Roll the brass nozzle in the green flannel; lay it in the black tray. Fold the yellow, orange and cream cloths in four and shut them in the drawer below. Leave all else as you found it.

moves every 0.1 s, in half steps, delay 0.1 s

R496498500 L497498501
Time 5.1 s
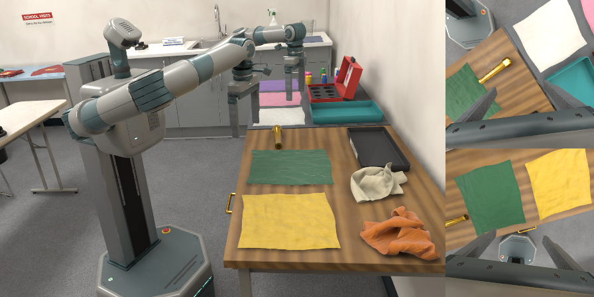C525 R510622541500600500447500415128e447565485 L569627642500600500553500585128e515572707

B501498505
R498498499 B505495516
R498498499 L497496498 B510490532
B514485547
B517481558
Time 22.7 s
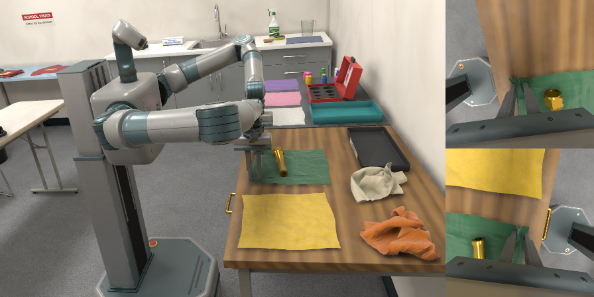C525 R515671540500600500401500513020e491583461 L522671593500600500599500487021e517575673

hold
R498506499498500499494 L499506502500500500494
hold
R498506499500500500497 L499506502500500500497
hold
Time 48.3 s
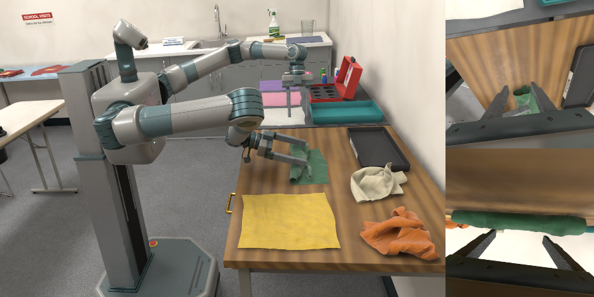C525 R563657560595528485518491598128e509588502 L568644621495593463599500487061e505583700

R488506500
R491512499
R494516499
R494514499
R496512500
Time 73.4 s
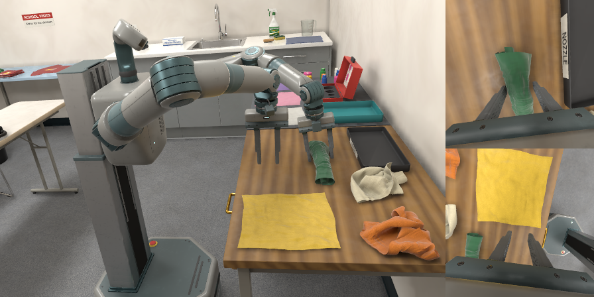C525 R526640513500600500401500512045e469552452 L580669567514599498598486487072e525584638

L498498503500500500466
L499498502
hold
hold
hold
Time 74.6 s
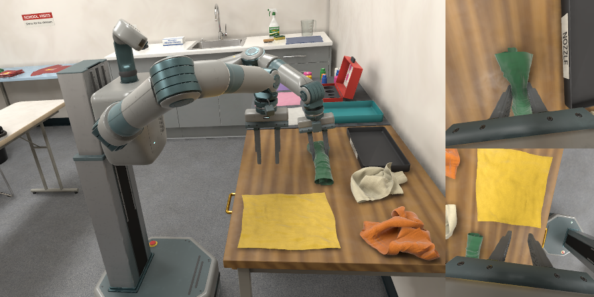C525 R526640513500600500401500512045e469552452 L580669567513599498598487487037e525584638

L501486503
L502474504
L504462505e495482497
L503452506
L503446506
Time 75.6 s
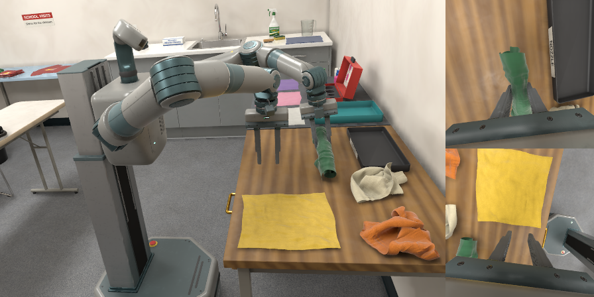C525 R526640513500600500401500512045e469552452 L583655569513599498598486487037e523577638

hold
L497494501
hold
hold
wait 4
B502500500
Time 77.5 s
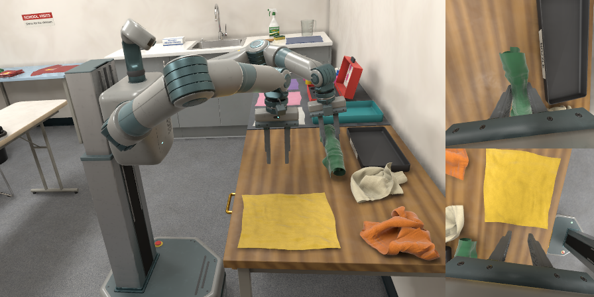C525 R534640512500600500401500512045e478552451 L591655568514599498598486487037e531577638

B510500500
B509500500
B508500500
B506500501
B505500501
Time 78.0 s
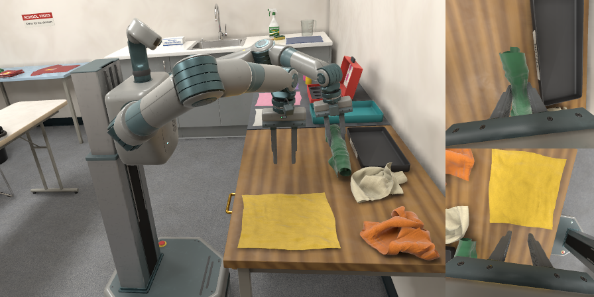C525 R539640512500600500401500512045e482552451 L596655567513599498598486487037e535577637

B504500500
B503500500
hold
B501500500
B502500500
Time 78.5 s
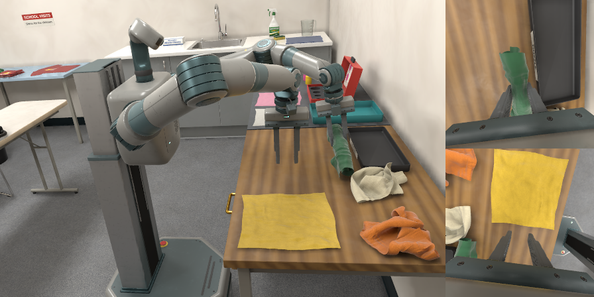C525 R540640512500600500401500512045e484552451 L597655568514599498598486488037e537577637

B504500500
B506500500
B508500500
B509500500
B510500500
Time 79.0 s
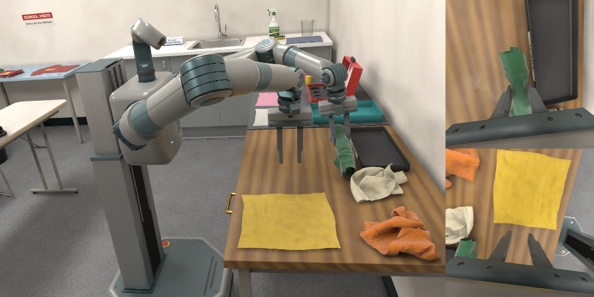C525 R544640511500600500401500512045e487552450 L601655567514599498598486488037e541577636

B510500500
B510500500
B509500500
B508500500
B507500501
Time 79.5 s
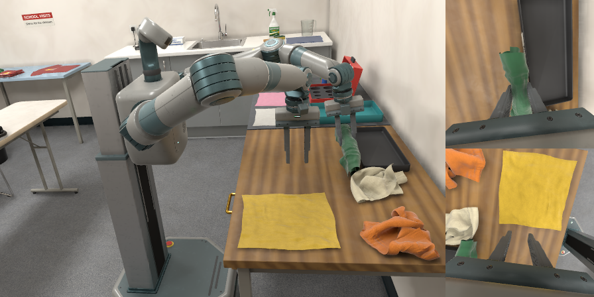C525 R549640511500600500401500512045e493552450 L606655566513599498598486488037e546577636

B506500501
B505500500
hold
hold
hold
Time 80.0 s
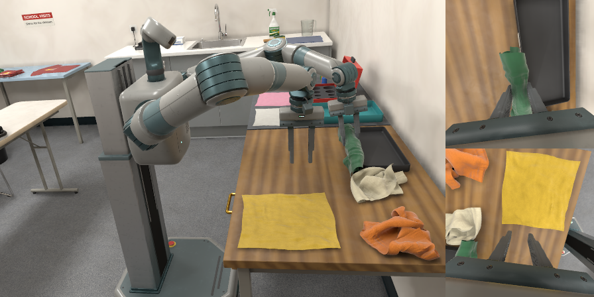C525 R551640510500600500401500512045e495552450 L608655566513599498598486488037e548577636

hold
hold
hold
hold
hold
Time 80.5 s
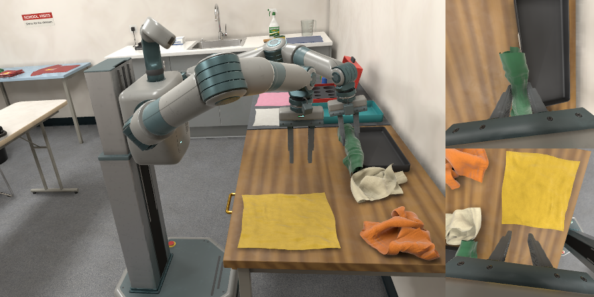C525 R551640510500600500401500512045e495552450 L608655566513599498598486488037e548577636

L501494505
L510492511499500497500
L524492519499500495500
L534492525498500492500
L544492532499500490500
L552492537497500489500
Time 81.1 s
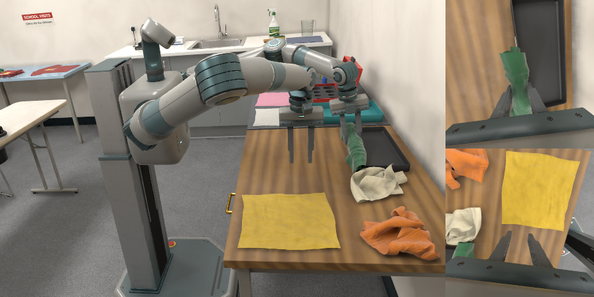C525 R551640510500600500401500512045e495552450 L612654569516599498598484488037e548577637

L559492541497500489500
L563490543498500487500
L563490543498500487500e504514505
L560490544498500487500e504512505
L555492544498500487500e505510503
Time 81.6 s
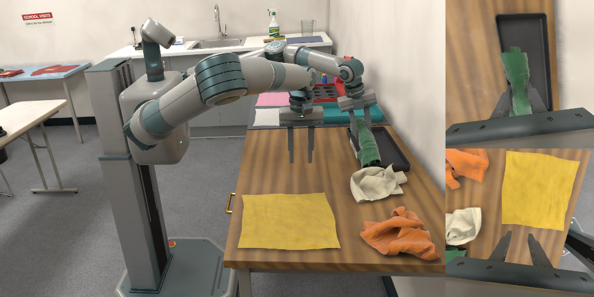C525 R551640511500600500401500512045e495552450 L625654578524597497596476488037e548580640

L550492541499500490500
L540492535500500493500
L530494529499500495500
L519500523
L511508520
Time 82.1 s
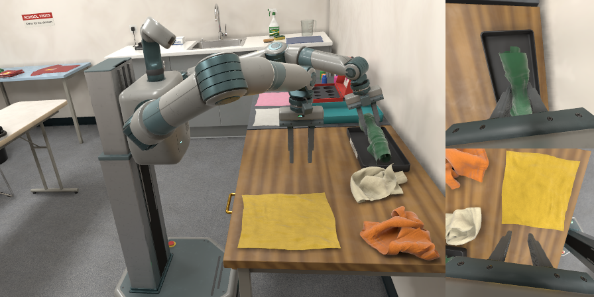C525 R551640511500600500401500512045e495552450 L637653587530595496594469488037e549582643

L507520516
L505528515
L505528512
L501520510
L499508506
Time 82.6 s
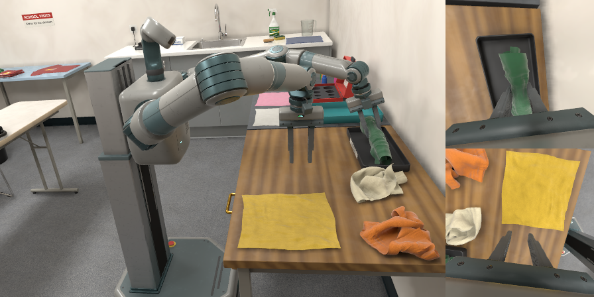C525 R551640511500600500401500512045e495552450 L639659590531595496594469488037e550586644

hold
L497496501
hold
hold
hold
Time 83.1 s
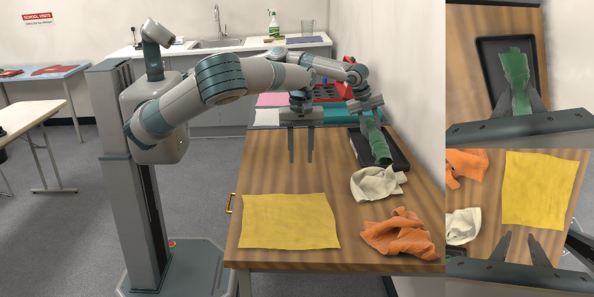C525 R551640511500600500401500512045e495552450 L639661590531595496594469488037e550587644

hold
L496492500
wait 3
L496498500
L495502501499500502500
L493508500500500504500
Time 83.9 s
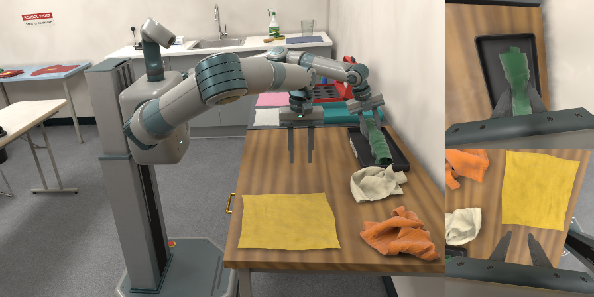C525 R551640511500600500401500512045e495552450 L639660590531595496594469488037e550587644

L492512502500500507500
L491514499502500508500
L491516499502500508500
L490518501500500507500
L492516502500500507500
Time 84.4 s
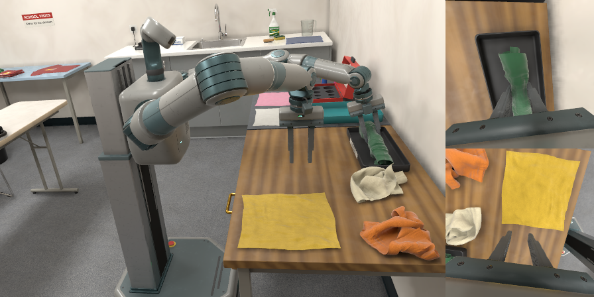C525 R551640511500600500401500512045e495552450 L638664590525597497596474488037e550590640

L492512502500500507500
L493506500
L495502501
hold
hold
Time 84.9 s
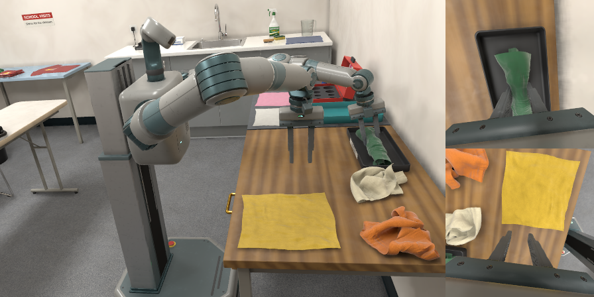C525 R551640511500600500401500512045e495552450 L637668590521598497597479488037e551593638

hold
L497496501500500500504
hold
L497498501500500500523
hold
L496498502
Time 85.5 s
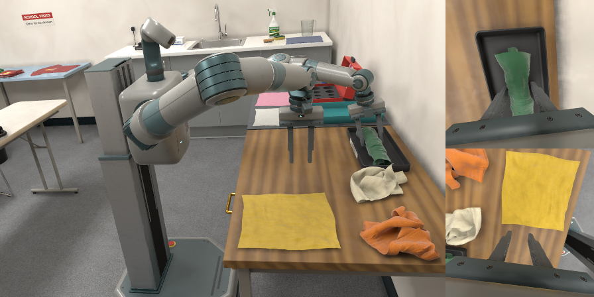C525 R551640511500600500401500512045e495552450 L637667590521598497597479488060e551593638

hold
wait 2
L496494502500500500503
L495486501
L492474502500500500504e502486489
L490462501
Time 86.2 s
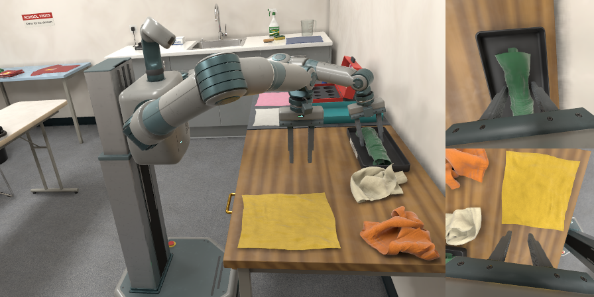C525 R551640511500600500401500512045e495552450 L637667590521598497597479488063e551592638

L489454503500500500503
L486450504
L485450503
L483450502
L480452502
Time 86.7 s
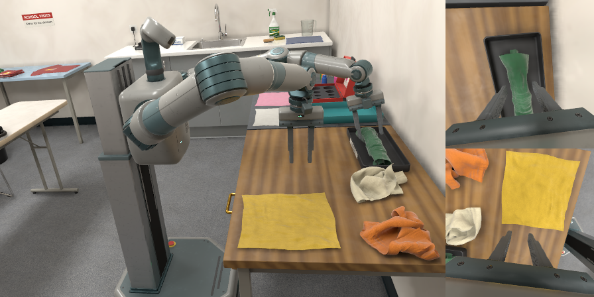C525 R551640511500600500401500512045e495552450 L635658590521598497597479488070e550586640

L477452503
L478456501
L481466501e496478500
L486478501
hold
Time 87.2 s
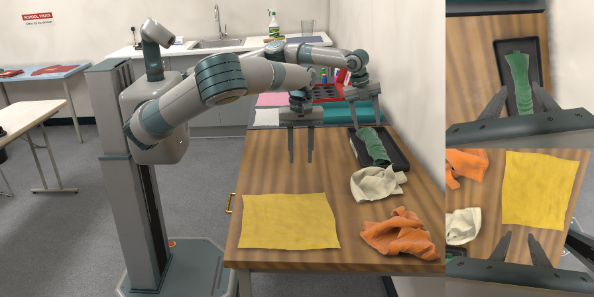C525 R551640511500600500401500512045e495552450 L631647590521598497597479488070e548578644

hold
hold
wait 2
L493490500
L485484498
L476474498
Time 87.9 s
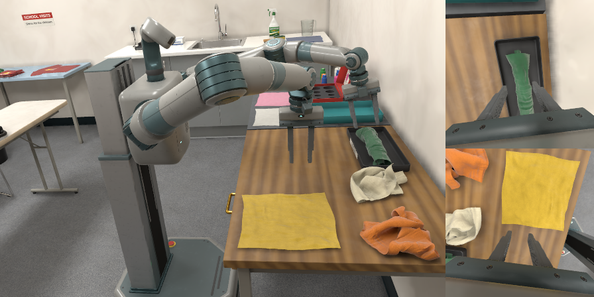C525 R551640511500600500401500512045e495552450 L630646590521598497597479488070e548577644

L464470498
L458472496
L452476495500500500497
L445486491
L435492488501500503500e491480520
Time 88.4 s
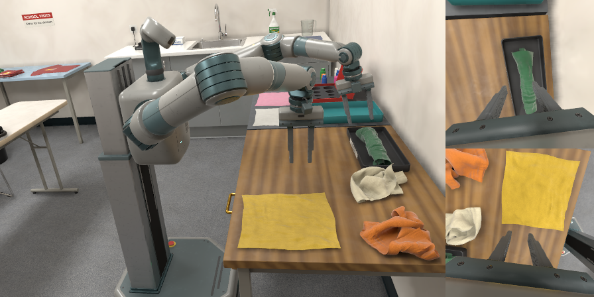C525 R551640511500600500401500512045e495552450 L622641589521598497597479488067e545572651

L418498482501500505497e489478519
L404498479500500507494e490478517
L389500472501500510500e490482517
L379500469500500512496e491480511
L370502466502500513500e493482505
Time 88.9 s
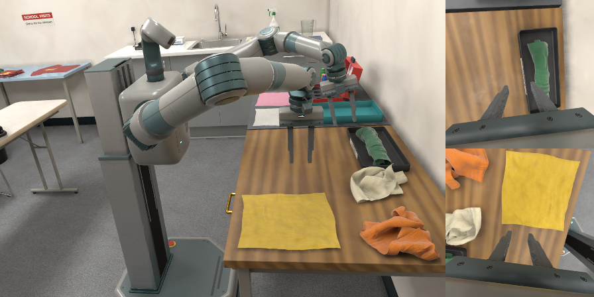C525 R551640511500600500401500512045e495552450 L602641584517598498598483488057e542566656

L363502464502500513497e491478499
L363502464501500514500e493482492
L366500464501500514497e495482485
L375502464501500514500e498486480
L383502466502500513497e500488477
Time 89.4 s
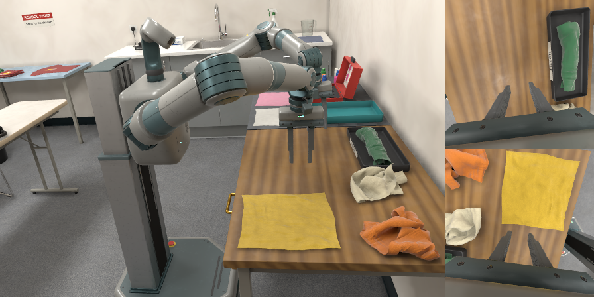C525 R551640511500600500401500512045e495552450 L573641575508600499599491488051e540560655

L399500471502500513500e500490477
L413500475501500510497
L435500481500500507500
L455500490
L474498497500500504500
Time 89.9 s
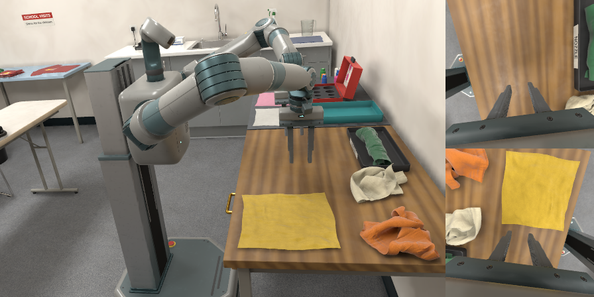C525 R551640510500600500401500512045e495552450 L553642569502600500599498488045e540558651

hold
hold
L499500502
hold
hold
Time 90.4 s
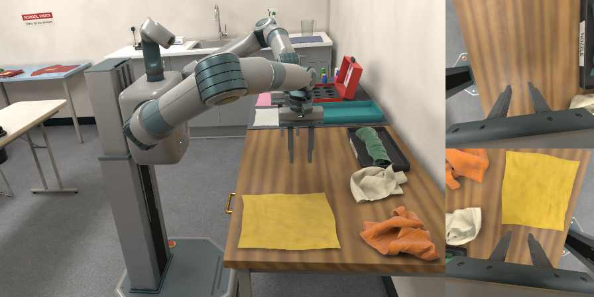C525 R551640511500600500401500512045e495552450 L551642568500600500599500488045e540558651

hold
hold
L499500502
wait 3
L499498502 B500499500
B500493500
B499482500
B498470500
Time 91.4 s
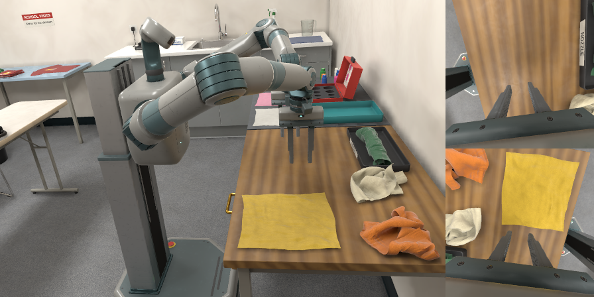C525 R551640508500600500401500512045e494552446 L551642566500600499599500488045e539558648

B497458499
B496449499
B496442499
B496438499
B496438499
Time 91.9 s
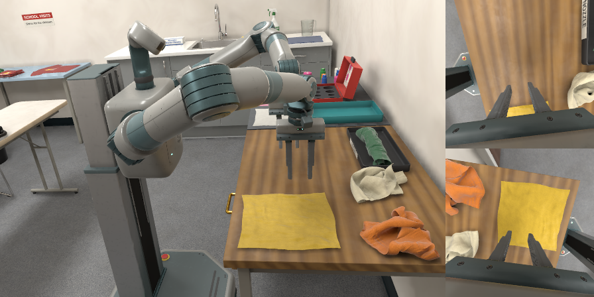C525 R545640479500600500401500512045e488552418 L545642537500600500599500487045e534558619

B496440499
B496444499
B496451499
B497460499
B498471500
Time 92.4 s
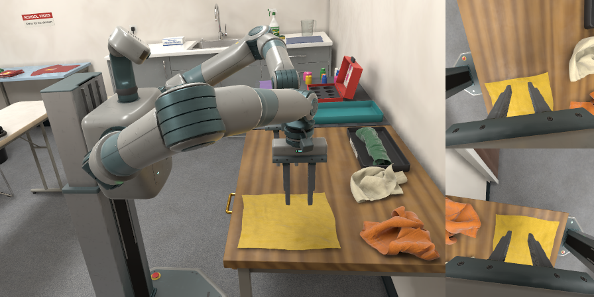C525 R538640449500600501401500513045e482552389 L539642507500600500599500487045e529558590

B499483500
hold
hold
hold
hold
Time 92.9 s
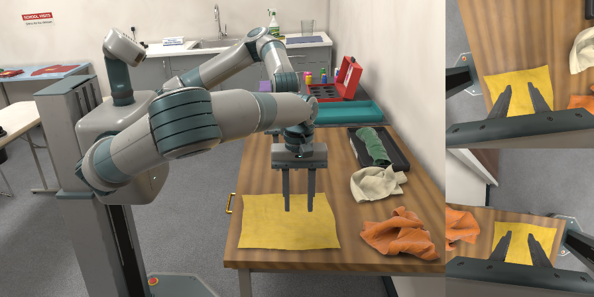C525 R538640446500600500401500512045e482552386 L539642504500600500599500487045e528558587

hold
hold
hold
hold
R495506504 L498506503
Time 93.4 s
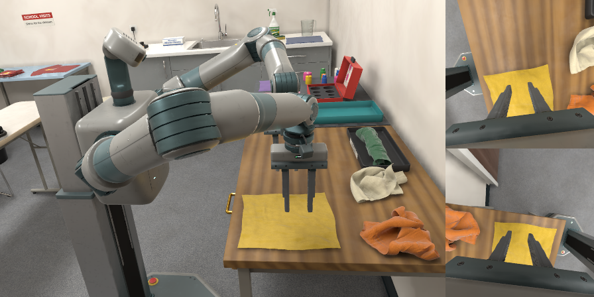C525 R538640445500600500401500513045e481552385 L539642503500600500599500487045e528558586

R494516503 L496514502
R490530506500498500500 L495528504500498500500
R488544509 L494540506
R484556512500498500500 L490552508500498500500
R483566513 L490560508500498500500
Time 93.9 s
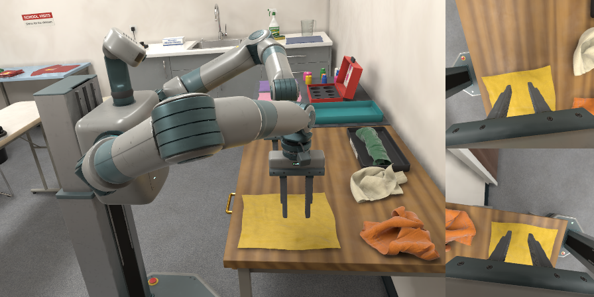C525 R536648447500600500401500512045e483555385 L538649504500600500599500488045e529562586

R480570514500498500500e523526504 L490566508500496500500e513532498
R481572512500496500500 L492568509e514534496
R481570512 L492564507e514534496
R484564512e523544497 L492560507498498499500e513534498
R486552508e520554489 L493550505
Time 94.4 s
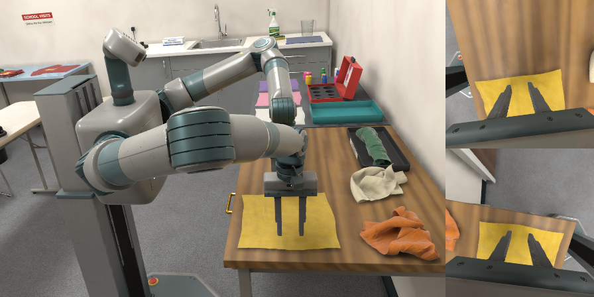C525 R532662449499600500400499510045e487560385 L537663505500600500600500490045e532568586

R490540506501498498500e515546490 L495538504
R494528503e510530494 L498526503
R496520502e509518501 L497518501
R499512502e508514502 L497512501
R499506502e507508504 L499508502
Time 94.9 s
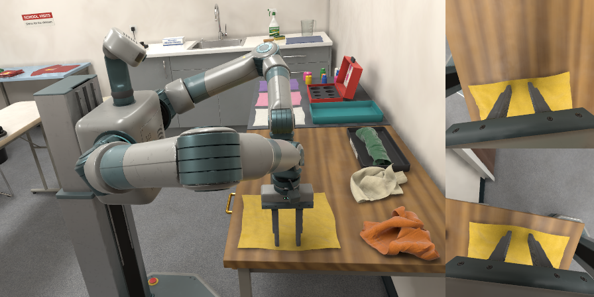C525 R531671450500600500400500509045e490568384 L536670506500600500600500491045e533572585

Re505506503
R499504502500500500494 L499504502500498500494
hold
R499504502500500500497
L499504502500500500497
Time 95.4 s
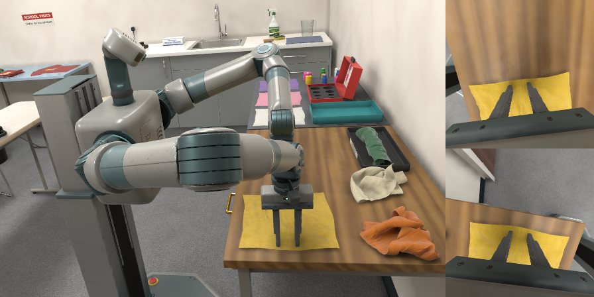C525 R531671450500600500400500509036e490568384 L536671506500600500600500491039e534573585

hold
hold
R500504500500500500496 L499504502500500500496
hold
R498504499500500500497 L499504502500500500497
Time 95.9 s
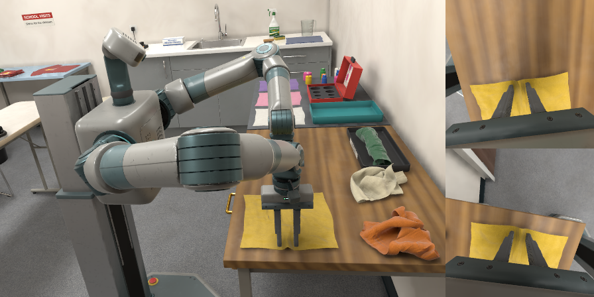C525 R531671450500600500400500509033e490568384 L536671506500600500600500491033e534573585

hold
R497504501500500500496 L499504502500500500496
hold
R497504501500500500497 L499504502500500500497
hold
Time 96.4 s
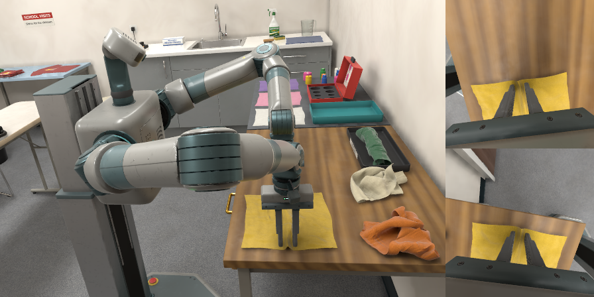C525 R531671450500600500400500509024e490568384 L536671506500600500600500491024e534573585

R498504499500500500496 L499504502500500500495
hold
R500504500500502500497
hold
hold
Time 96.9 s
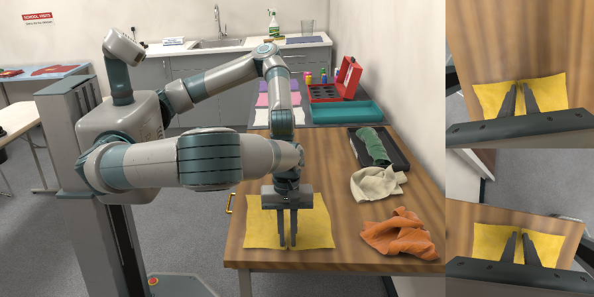C525 R531671450500600500400500509017e490568384 L536671506500600500600500491020e534573585

R497504501500500500495 L499504502500500500494
hold
L499504502500500500497
hold
R497504501500500500496 L499504502500500500497
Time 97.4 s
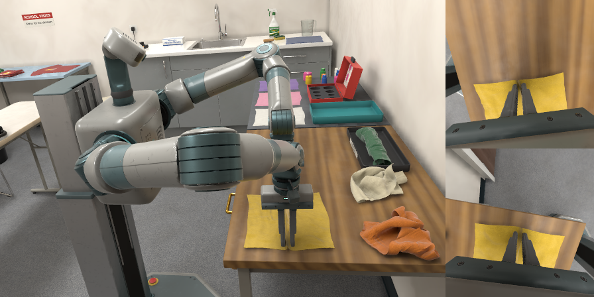C525 R531671450500600500400500509013e490568384 L536671506500600500600500491011e534573585

hold
R498504499500500500497
hold
L499504502500500500495
hold
